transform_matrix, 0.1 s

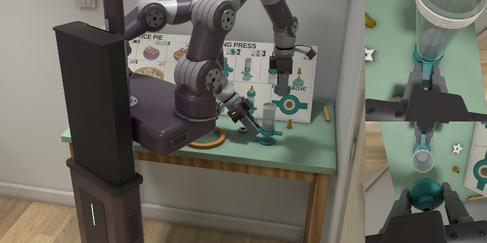R 475 -195 1012, 4 0 -100, 78 63 3, 54. L 437 -125 841, 26 -62 -74, -92 -38 0, 17. Base. Camera -810 -999 1679, 62 63 -47, 70 -71 -2
right matrix: -0.630 0.776 0.042 0.475 0.776 0.630 -0.003 -0.195 -0.028 0.031 -0.999 1.012; gripper: 0.054
left matrix: 0.279 -0.925 0.260 0.437 -0.684 -0.381 -0.622 -0.125 0.674 -0.004 -0.739 0.841; gripper: 0.017
base: 0.000 0.000 0.000

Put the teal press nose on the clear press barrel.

right matrix: -0.907 0.421 -0.007 0.460 0.421 0.907 0.002 -0.169 0.007 -0.001 -1.000 0.998; gripper: 0.049
left matrix: 0.280 -0.924 0.258 0.437 -0.684 -0.381 -0.621 -0.125 0.673 -0.003 -0.740 0.841; gripper: 0.000
